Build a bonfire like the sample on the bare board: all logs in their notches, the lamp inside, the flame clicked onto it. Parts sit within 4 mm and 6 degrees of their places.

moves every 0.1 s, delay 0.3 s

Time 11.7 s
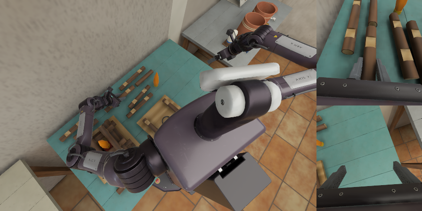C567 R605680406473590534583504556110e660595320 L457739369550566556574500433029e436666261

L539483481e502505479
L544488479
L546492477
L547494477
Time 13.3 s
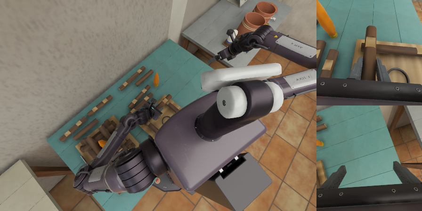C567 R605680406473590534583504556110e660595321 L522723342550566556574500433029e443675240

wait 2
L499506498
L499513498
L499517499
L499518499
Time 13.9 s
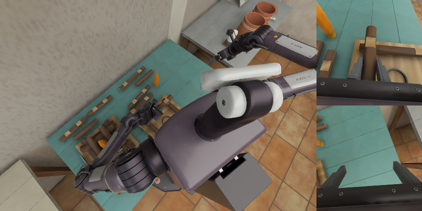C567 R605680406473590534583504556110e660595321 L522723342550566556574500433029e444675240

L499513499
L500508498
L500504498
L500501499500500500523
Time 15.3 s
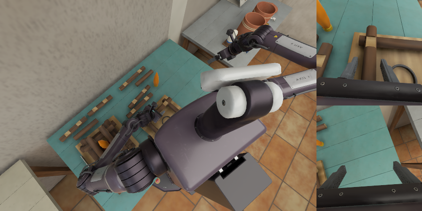C567 R605680406473590534583504556110e660595321 L522732342550566556574500433052e446677239

L497477502501500500494
L490476510
L482480519500500499500
L474490528500499499500e497499518
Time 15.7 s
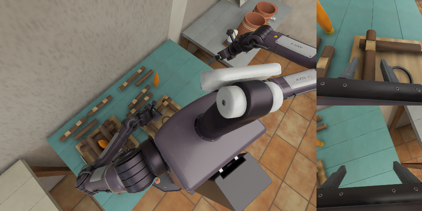C567 R605680406473590534583504556110e660595321 L522727342550566556574500433052e445676240

L468498536
L465503539
L464505539
L465506538
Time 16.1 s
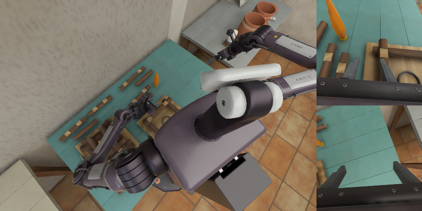C567 R605680406473590534583504556110e660595321 L512721352550565556575500433046e442674245

L465506538501499500500
L464506538
L464506538
L464506539500499499500
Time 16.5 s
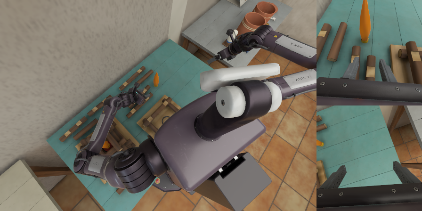C567 R605680406473590534583504556110e660595320 L496723369551565557575500433046e440673256

L465506538
L466506536501499500500
L469505533
L476503524
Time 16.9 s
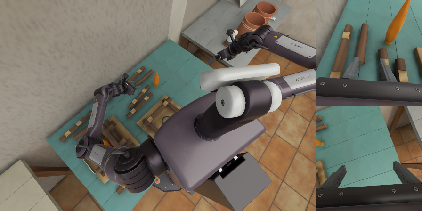C567 R605680406473590534583504556110e660595320 L479726387551564557575499434046e441670270

L484501515
L492501506500499501500
hold
L500499498500499500500
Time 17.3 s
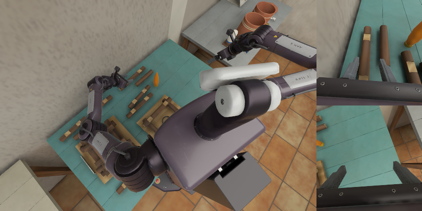C567 R605680407473590534583504556110e660595320 L467729399551564558576500434046e444663287

hold
L500500500
L504507504
L509514508
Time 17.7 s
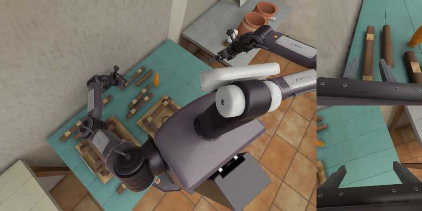C567 R605680406473590534583504556110e660595320 L466729400550564558576500435046e445662289

L514522512
L516525514500500500492
L512519511e528491527
L506510506e519492517
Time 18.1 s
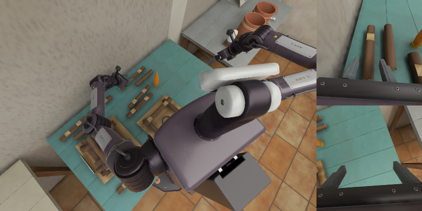C567 R605680406473590534583504556110e660595320 L468734404550564558576500435046e448662293

L501503501e511496509
Le506498504
hold
L500499497500500500462
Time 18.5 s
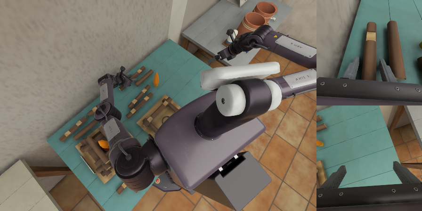C567 R605680407473590533583504556110e660595320 L473741409550564558576500435045e459660304

L501499498
hold
hold
hold
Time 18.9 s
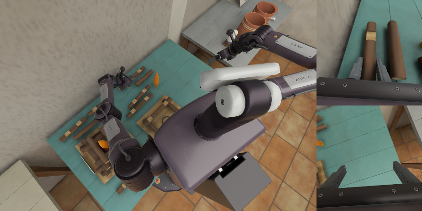C567 R605680406473590534583504556110e660595320 L472741409550564558576500435029e459659304

hold
hold
hold
L501498496
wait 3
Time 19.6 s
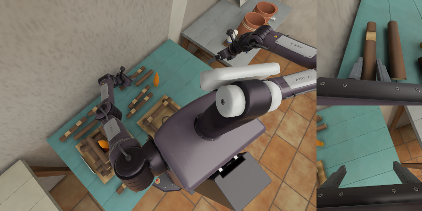C567 R605680406473590534583504556110e660595320 L472741409550564558576500435029e459659304

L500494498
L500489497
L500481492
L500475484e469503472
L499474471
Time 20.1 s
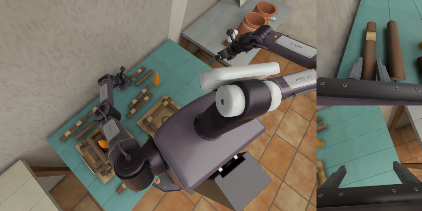C567 R605680406473590534583504556110e660595320 L472741408550564558576500435029e458660303

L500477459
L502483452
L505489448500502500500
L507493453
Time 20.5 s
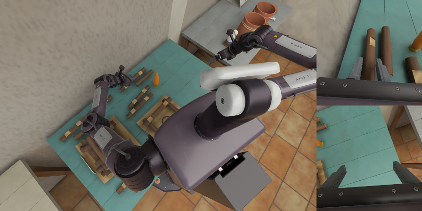C567 R605680406473590533583504556110e660595320 L473732402549565558577500436030e445662290

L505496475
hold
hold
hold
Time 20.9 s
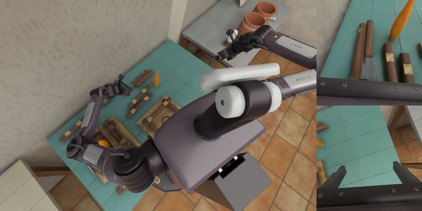C567 R605680406473590534583504556110e660595320 L475726381549565558576501435000e435663267

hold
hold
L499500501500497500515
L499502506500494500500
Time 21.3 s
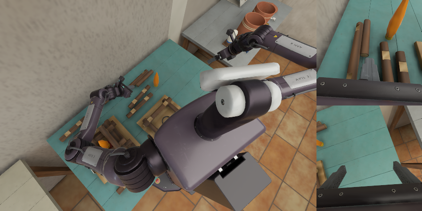C567 R605680407473590533583504556110e660595320 L476726380550565558576500435000e435663266

L499505511499490501500
L498506515498486502500
L499506517498484501500
L499507516499484501500
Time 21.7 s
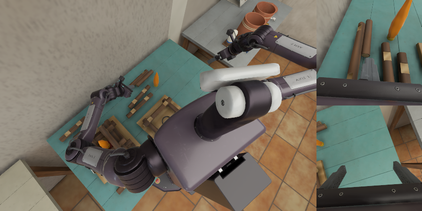C567 R605680406473590534583504556110e660595320 L475726381547565560578500438003e435664266

L498509513499487501500
L498510509499491501500
L499510504500495500500
L499509500
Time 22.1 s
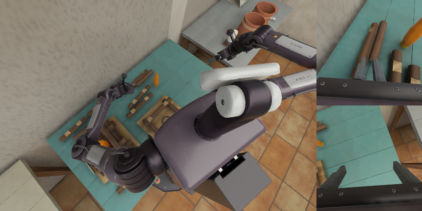C567 R605680406473590534583504556110e660595320 L475730389532567567590500457015e439668269

L500506498
L500503499
hold
hold
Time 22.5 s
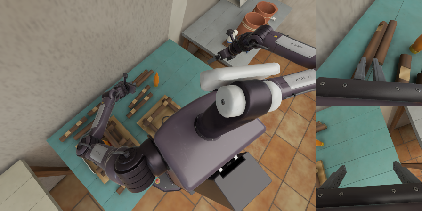C567 R605680406473590534583504556110e660595320 L474734391526568569594500465015e442671271

hold
L498502499
L496502501
L493502503
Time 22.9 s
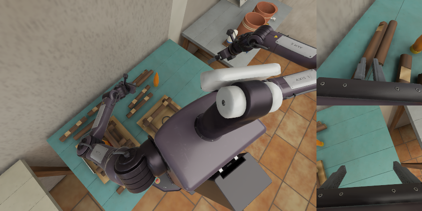C567 R605680406473590534583504556110e660595320 L474735392526567569594500465015e442671271

L491502505
L490502506
L491500507
L490500507
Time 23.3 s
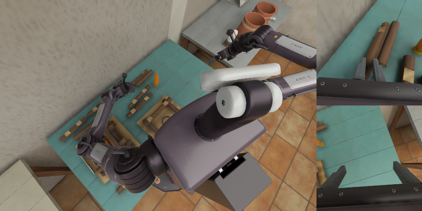C567 R605680406473590534583504556110e660595320 L472735393526568569594500465015e442670272

L490500507
L490501507
L490501507
L490501507
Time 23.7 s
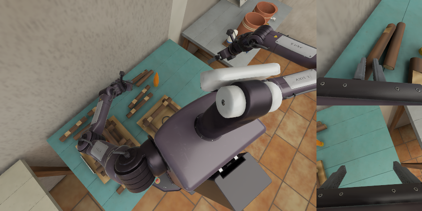C567 R605680406473590534583504556110e660595320 L468735397526568569594500465015e442669275

L489500507
L490499507
L492496506500500501539
L495489503500501501500
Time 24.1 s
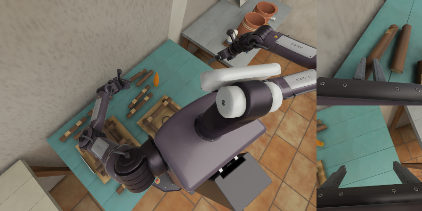C567 R605680406473590534583504556110e660595320 L464735400526568569594500465015e443668279

L499482500501503500500
L503485495501508499500
L505490491502513499500
L507495490502517499500
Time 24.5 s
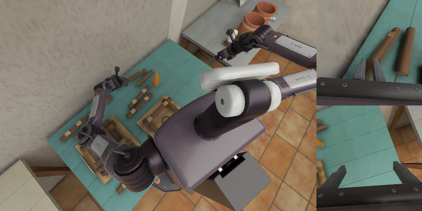C567 R604680407473590533583504556110e660595320 L461732403526568568593500464015e443666282

L507498489502517498500
L506498492502514498500
L505499493501510499500
hold
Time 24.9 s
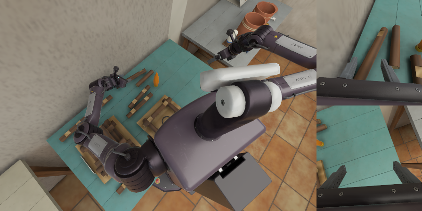C567 R605680406473590534583504556110e660595320 L463729399541566563584500445054e441662283

hold
hold
hold
hold
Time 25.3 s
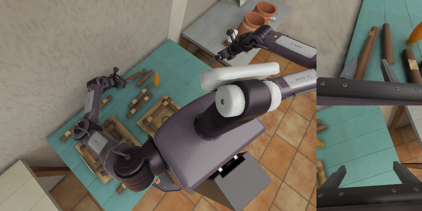C567 R605680406473590534583504556110e660595320 L465729398549564559577500436054e441660285

hold
L499499499
hold
L499500499
hold
L500499499
L500499499500501500488
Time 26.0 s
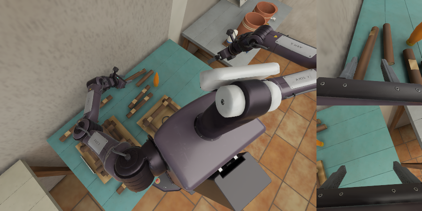C567 R605680406473590534583504556110e660595320 L465729398549564559577500436054e441660286

L501499500500502502500
L502500502500503505500
L504502504499506509500
L505503506498508513500
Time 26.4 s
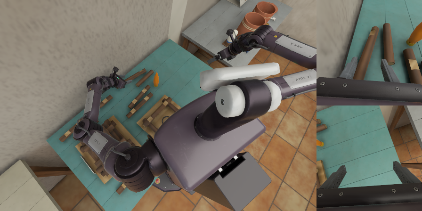C567 R605680406473590534583504556110e660595320 L465729398549564558576500435054e441659286

L505503507498509514500
L505505507498509513500
L505509507499507511500
L505514507499505508500
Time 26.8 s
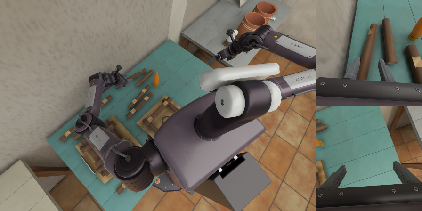C567 R605680406473590534583504556110e660595320 L466730400545572553570508429042e443656292

L505517507500502504500
L505517506500500502496
L503513502e519499513
L502506501501500500500e511498508
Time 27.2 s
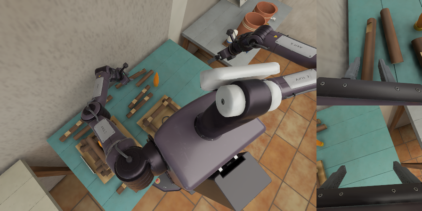C567 R605680406473590534583504556110e660595320 L468734404538580546560516421042e450652302

L500502499e506500505
Le504500504
hold
L500498498500500500462
